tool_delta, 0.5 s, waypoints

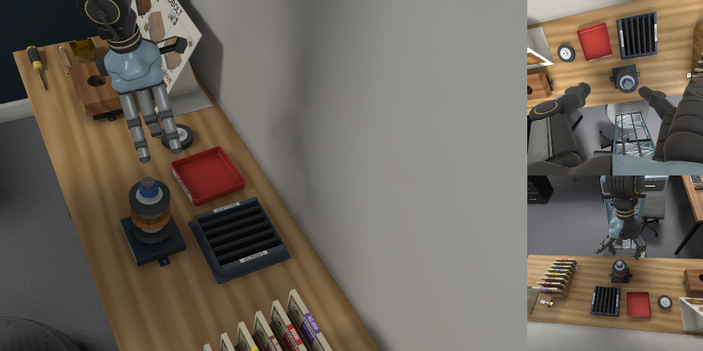R -149 771 864, 21 97 11, 25 6 -97, 85, tips 0 -56 176, 30 122 159, 0 53 178, -30 122 159. Camera 1944, 7 74 67, 100 -9 0

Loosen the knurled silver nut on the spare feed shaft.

R471538533473523552499t500500500i500504496m500500500r500504496
